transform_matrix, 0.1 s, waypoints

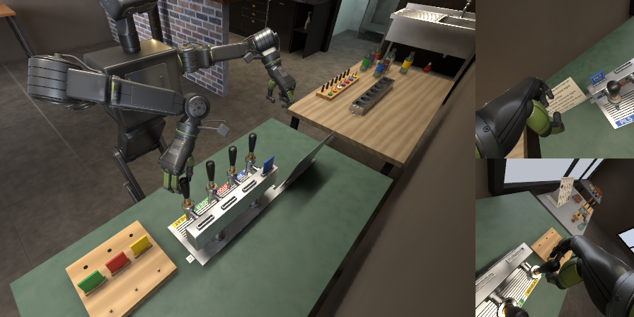R 492 -150 1065, 1 0 -100, 24 -97 0, 31, tips 14 24 124, 24 71 125, 7 70 124, -9 40 61, -21 40 56. L 486 287 1139, 0 -1 -100, -100 -3 0, 17, tips 17 -24 106, 17 -70 108, 6 -43 74, -10 -40 66, -21 -40 59. Base. Camera 903 -372 1590, -49 54 -69, 71 70 3
right matrix: 0.970 0.243 0.005 0.492 0.243 -0.970 0.002 -0.150 0.006 -0.001 -1.000 1.065; gripper: 0.031; thumb: 0.014 0.024 0.124; index: 0.024 0.071 0.125; middle: 0.007 0.070 0.124; ring: -0.009 0.040 0.061; little: -0.021 0.040 0.056
left matrix: 0.030 -1.000 -0.002 0.486 -0.999 -0.030 -0.010 0.287 0.010 0.002 -1.000 1.139; gripper: 0.017; thumb: 0.017 -0.024 0.106; index: 0.017 -0.070 0.108; middle: 0.006 -0.043 0.074; ring: -0.010 -0.040 0.066; little: -0.021 -0.040 0.059
base: 0.000 0.000 0.000

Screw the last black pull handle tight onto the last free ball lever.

right matrix: 0.744 0.668 0.004 0.490 0.668 -0.744 0.005 -0.151 0.006 -0.001 -1.000 1.066; gripper: 0.030; thumb: 0.014 0.026 0.124; ring: -0.010 0.040 0.061
left matrix: 0.031 -1.000 -0.002 0.486 -0.999 -0.031 -0.010 0.287 0.010 0.002 -1.000 1.139; gripper: 0.018; thumb: 0.017 -0.023 0.106; index: 0.017 -0.070 0.107
